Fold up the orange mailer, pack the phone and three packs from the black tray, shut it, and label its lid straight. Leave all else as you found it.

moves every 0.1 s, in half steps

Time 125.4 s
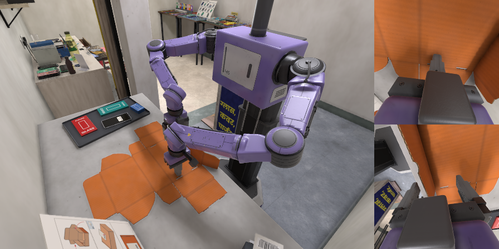C539 R490647417500600499417499444094e464572495 L493661374499600499582501557000e568588340

R500510558 L504462498
R501508550 L502456498
R502506540 L500464500
R503504526
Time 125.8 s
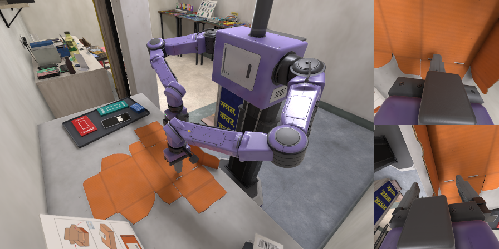C539 R490648426500600499417500444094e464572503 L493656373500600500582500557000e568585339

hold
hold
hold
hold
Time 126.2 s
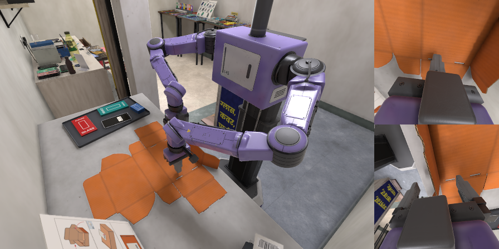C539 R490648427500600500417500444094e464572505 L493656373500600500582500557000e568584339

hold
R500500500500500500460 L510476499500500500540
R500500500500500500460 L520448498500500500540e518478484
R500500500500500500469 L534416497500496498529e529462475
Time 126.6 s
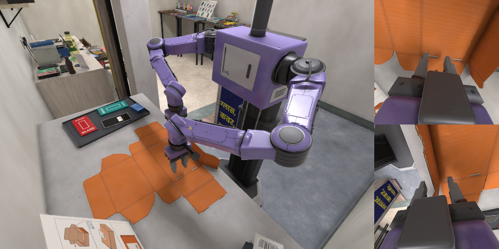C539 R490648427500600500417500444045e464572504 L495651373500600500582500557045e569583338

L552400501498490498500e537450469
R497502508502508504500 L573410509495474493500e539444470
R491504513501516508500 L593432519491458489500e537444473
R486504523501526514500 L606462526489444485500e534456479
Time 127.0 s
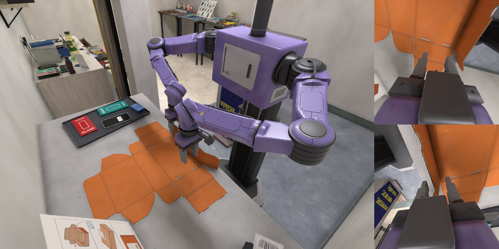C539 R489648429497600500414498448045e464572505 L507637375503600497573500569045e575574333

R481504528502532518500 L610484531490438483500e530466485
R480504536502538518500 L611502533488436483500
R482504542500540516500 L609516533485436487500
R487506553499542510500e502496540 L598548528482448500500e527504493
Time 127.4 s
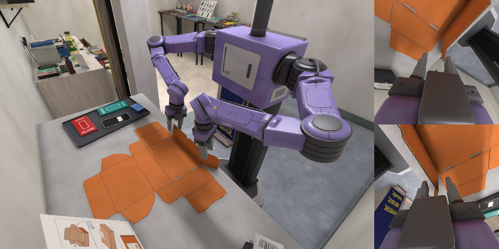C539 R486649435488599503406490467045e464570507 L525637380512599492544501590045e580569330

R490506561499542506500e505500555 L580576522481464512500e529528495
R493506570498542502500 L553580513485482513500e522540498
R497506570498538500500 L530566505
R498506562498532498500 L512552497498498504500
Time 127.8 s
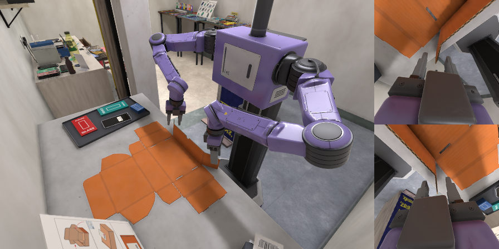C539 R486650446488599504401488490045e465570517 L533649382508599486533511594045e584574330

R499506548498526498500 L507546495
R499502528 L502532496
hold
R502500504
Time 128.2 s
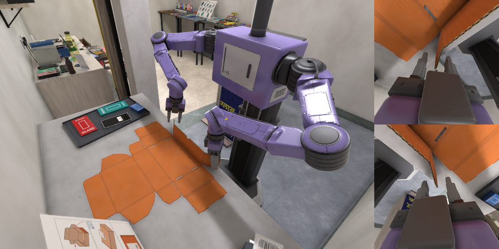C539 R485650450489599504401489499045e467569524 L534654381507599486533511594045e585576330

hold
hold
R500500502500500500460 L500500500500500500460
R500500500500500500460 L500500500500500500460
R500500500500500500460 L500500500500500500473
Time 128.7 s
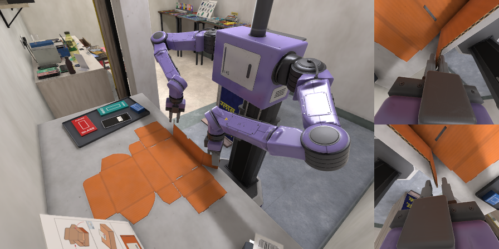C539 R485650451489599504401489499012e467569524 L534654381507599486533511594006e585576330

R500500500500500500488
hold
hold
R486498499504474502500 L495498487496526498500
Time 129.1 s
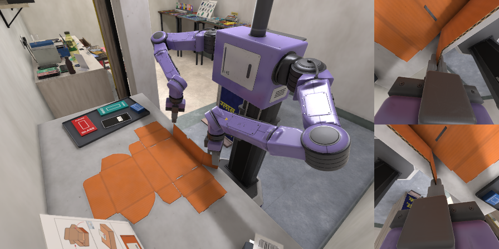C539 R485650451489599504401489499002e467569524 L534654381507599486533511594006e585576330

R470498495506448505500e502502502 L488496475494550495500e504500498
R459496490507424507500e500502502 L481494466490572495500e504500500
R455494484509416509500e500502498 L475494465491582493500e504506500
R456492478509414509500e499502492 L471494469489586493500
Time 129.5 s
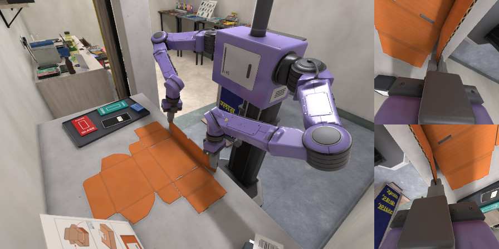C539 R479650449484599503410487459002e467569525 L531653376503598479567513573006e585576330

R459492472509412509500 L466494473491586493500
R463492466509412509500 L464494478489586493500
R465492462509412509500 L462494482489586493500
R472492459509412509500e494502479 L459494488489586493500e492502503
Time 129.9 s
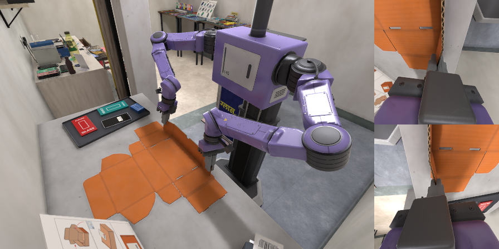C539 R473649444479598499441487420002e466569523 L525652372495596474594513532006e585576330

R476494455509412509500e494504477 L457494492491586493500e494504503
R483494452509412509500e495506473 L456494498491588493500e494504503
R489494449509412509500e495504471 L456494502491588493500e492504503
R495494449509412509500e495504469 L457496508491588493500
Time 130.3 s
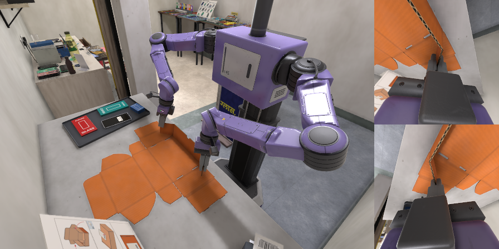C539 R470648436477597493488491401002e465569519 L518651372486595473598509482006e584577330

R501496450509412509500e495504469 L458496514491586493500
R507496450509412509500e495502469 L460496518491586493500
R513498451509412509500e497508470 L464498523491586493500
R519498454509412509500 L467498527491586493500
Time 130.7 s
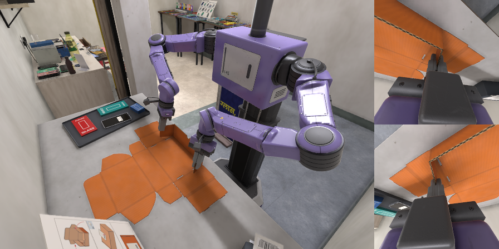C539 R471647429478597488532496405002e465570514 L512651374478595476582504442006e582578331

R524500456509412509500 L471500531491586493500
R530500461509412507500e497504474 L474500536491586493500e488498503
R534500465509412507500e498506476 L478500538491588493500e490502503
R537502469509412507500e498508478 L484502539491588493500e491506505
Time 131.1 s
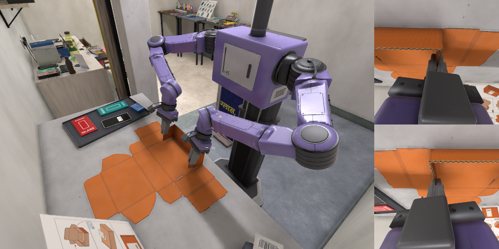C539 R475647422481597483574503432002e464571509 L507651380472595483545497411006e580577332

R541502474509412507500e500508478 L488502539491584493500
R544504480509412507500e500506482 L495502528494560495500
R548504487509410507500e499504486 L499500514498530498500
R549504493509410507500e499502490 L503500492502488500500
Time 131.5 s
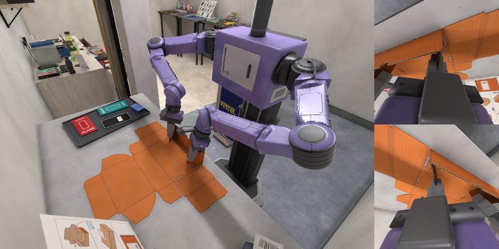C539 R483648418487597480598510482002e464572505 L506651385470595490510493401006e578577332

R550506499509410507500e501504488 L506498475506456503500
R550506507509412507500e500504496 L511498465508434505500
R545506512509416507500e502508496 L516498463508428505500
R531504511508440505500e500504500 L515500469508436505500
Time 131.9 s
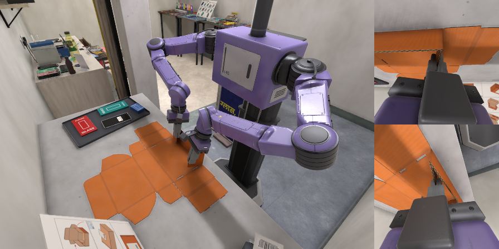C539 R491649418493598480594513530002e464572504 L507651380472595484543497410006e580577332

R517502508504466502500 L514500475506448503500
L510500483504468502500
R502500502500496502500 L505500488502482500500
R486498499496524500500
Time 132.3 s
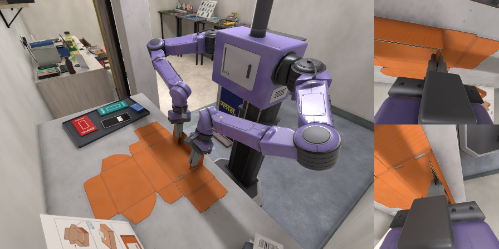C539 R493649419494598481591513538002e464573504 L508651378473594481558500419006e581577331

R470496495494552497500 L500500496
R456494494490574495500e499494510
R446494495491588493500e501500508
R448494501489590493500e501500514
